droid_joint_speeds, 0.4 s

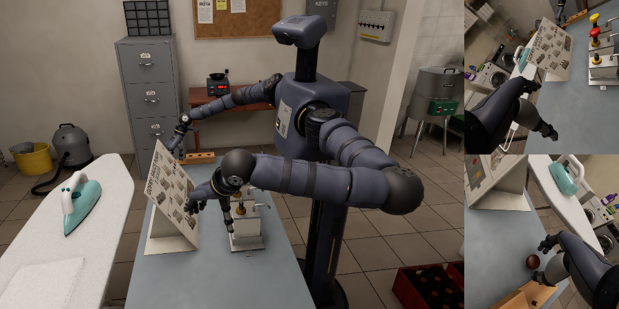R joints 39 65 -54 74 101 -44 -47, 544 -440 55, 0 -1 -100, 80 60 -1, 45, tips 15 17 124, 24 77 125, 6 77 125, -10 40 66, -21 39 60. L joints 81 93 -73 111 116 -68 -39, 420 380 312, 0 0 -100, -57 82 0, 96, tips 15 12 123, 21 -106 124, 4 -106 125, -13 -107 122, -28 -104 102. Torso joints 780. Base. Camera 465 991 807, -14 -88 -46, -99 16 -2

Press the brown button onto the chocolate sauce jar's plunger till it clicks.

[0.00, -0.01, 0.00, -0.02, 0.01, -0.01, 0.00, 0.53, 0.000, 0.000, 0.000, 0.000, 0.000, 0.000, 0.000, 0.000, 0.000, 0.000, 0.000, 0.000, 0.000, 0.000, 0.000, 0.00, 0.00, 0.00, 0.00, 0.00, 0.00, 0.00, 0.00, 0.000, 0.000, 0.000, 0.000, 0.000, 0.000, 0.000, 0.000, 0.000, 0.000, 0.000, 0.000, 0.000, 0.000, 0.000, 0.000, 0.000, 0.000, 0.000]
